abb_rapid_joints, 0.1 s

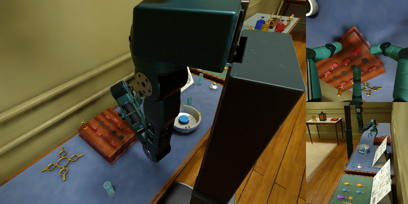R joints 22 -1 137 -37 -109 -142, 308 -162 157, -1 -1 -100, -14 99 -1, 60, tips 0 -43 150, 31 18 142, -31 18 142. Torso joints 709. Base. Camera -72 323 788, 36 -66 -66, -89 -45 -4
MoveAbsJ [22.1,-0.7,137.1,-36.7,-109.1,-141.6], vmax, fine, tool0;
g_MoveTo 60.2;
Set_thumb [0.0,-43.2,149.8];
Set_index [31.2,18.0,142.0];
Set_middle [-31.2,18.0,142.4];
Set_torso [708.7];
Set_base [0.0,0.0,0.0];

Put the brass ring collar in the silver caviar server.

MoveAbsJ [11.5,1.0,135.0,-38.1,-110.5,-138.8], vmax, fine, tool0;
g_MoveTo 54.6;
Set_thumb [0.0,-37.2,142.8];
Set_index [30.4,17.3,140.1];
Set_middle [-30.4,17.3,140.3];
